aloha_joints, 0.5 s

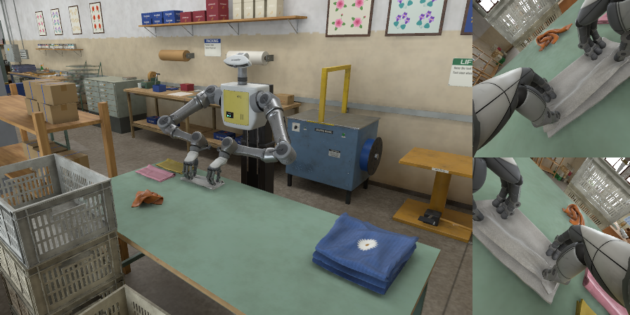R joints 51 38 -89 123 10 -78 90, 504 -24 823, 2 1 -100, 96 29 3, 30, tips 15 27 134, 25 74 135, 6 73 135, -11 74 132. L joints 32 48 -75 131 3 -85 86, 479 137 822, 3 0 -100, -100 5 -3, 29, tips 15 -28 134, 25 -73 135, 7 -74 135, -11 -74 131. Torso joints 750. Base. Camera 1750 1410 1600, -71 -62 -33, -65 76 -1
[0.560, 0.832, -1.305, 2.289, 0.055, -1.483, 1.493, 0.28, 0.015, -0.028, 0.134, 0.025, -0.073, 0.135, 0.007, -0.074, 0.135, -0.011, -0.074, 0.131, 0.896, 0.672, -1.560, 2.145, 0.181, -1.357, 1.563, 0.29, 0.015, 0.027, 0.134, 0.025, 0.074, 0.135, 0.006, 0.073, 0.135, -0.011, 0.074, 0.132, 0.750, 0.000, 0.000, 0.000]

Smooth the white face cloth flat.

[0.544, 0.832, -1.314, 2.299, 0.030, -1.490, 1.498, 0.59, 0.012, -0.012, 0.134, 0.025, -0.087, 0.135, 0.006, -0.089, 0.135, -0.011, -0.083, 0.131, 0.880, 0.676, -1.568, 2.164, 0.158, -1.371, 1.570, 0.64, 0.012, 0.007, 0.133, 0.025, 0.087, 0.135, 0.006, 0.090, 0.135, -0.011, 0.086, 0.132, 0.749, 0.000, 0.000, 0.000]
